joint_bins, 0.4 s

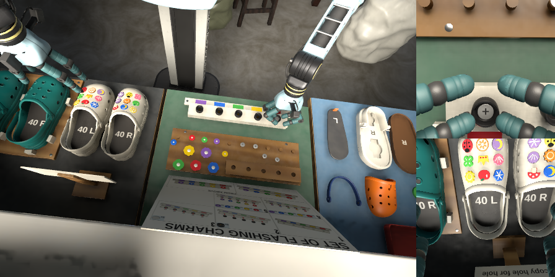R joints 106 51 -92 102 -78 98 142, 465 -210 240, 0 0 -100, 0 100 0, 112, tips 19 -66 131, 19 66 131, -19 66 131, -19 -66 131. L joints 79 104 -104 125 -114 51 -58, 376 426 37, 34 2 -94, 5 -100 0, 16, tips 19 16 109, 19 -16 109, -19 -16 109, -19 16 109. Torso joints 633. Base. Camera 735 189 710, -36 0 -93, -15 99 6

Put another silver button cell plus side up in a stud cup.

128 128 128 127 128 128 128 255 128 128 128 128 128 128 128 128 128 128 128 128 131 100 138 93 153 118 89 38 128 128 128 128 128 128 128 128 128 128 128 128 128 128 128 128
